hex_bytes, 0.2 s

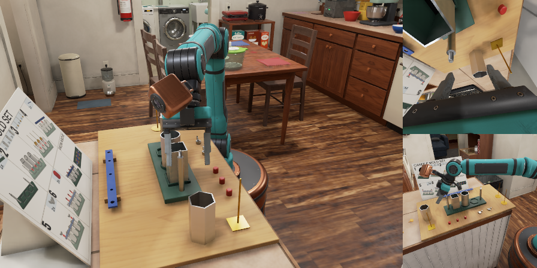R -32 386 630, 3 83 -55, 100 0 6, 75. Base. Camera 537, 0 45 89, 100 1 0

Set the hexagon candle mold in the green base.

68787996179180975F50B800800800
